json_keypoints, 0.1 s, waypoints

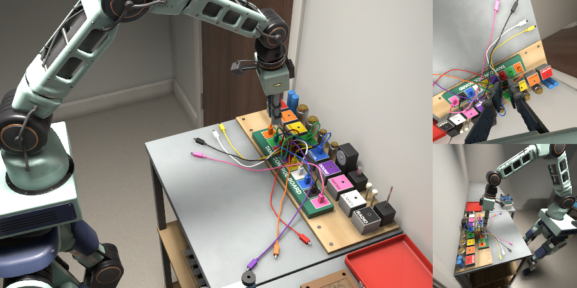R 618 43 165, 17 11 -98, 11 99 13, 17. Base. Camera 159 -909 1009, 22 71 -67, 95 -30 0
{"arm": {"points": [597.5, 29.6, 282.9, 615.9, 24.6, 163.1, 620.0, 61.0, 167.9]}, "base": [0.0, 0.0, 0.000]}

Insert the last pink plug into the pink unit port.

{"arm": {"points": [591.9, 31.5, 285.5, 598.6, 29.5, 164.3, 604.2, 65.5, 169.6]}, "base": [-0.2, 0.3, 0.000]}
